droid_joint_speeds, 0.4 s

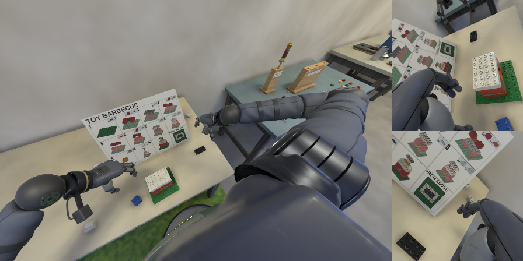R joints 2 83 -30 134 31 -52 61, 401 -315 128, 0 0 -100, 100 6 0, 96, tips 15 -13 123, 24 106 124, 6 107 125, -10 40 66, -22 39 60. L joints 36 46 -51 127 64 -69 -7, 385 86 155, -1 0 -100, -32 95 0, 57, tips 15 -11 125, 24 -84 126, 6 -82 126, -10 -40 66, -22 -39 60. Torso joints 701. Base. Head -37 53. Camera 109 -44 664, 48 -36 -80, -60 -80 0

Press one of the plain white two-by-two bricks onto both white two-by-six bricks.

[-0.02, 0.02, -0.01, -0.02, -0.02, 0.05, 0.01, 0.00, 0.000, 0.000, 0.000, 0.000, 0.000, 0.000, 0.000, 0.000, 0.000, 0.000, 0.000, 0.000, 0.000, 0.000, 0.000, -0.08, 0.08, 0.25, -0.31, -0.52, 0.06, 0.81, 0.50, 0.000, -0.005, 0.000, 0.000, 0.001, 0.000, 0.000, 0.006, 0.000, 0.000, 0.000, 0.000, 0.000, 0.000, 0.000, 0.000, 0.000, 0.000, 0.000, 0.00, 0.00]
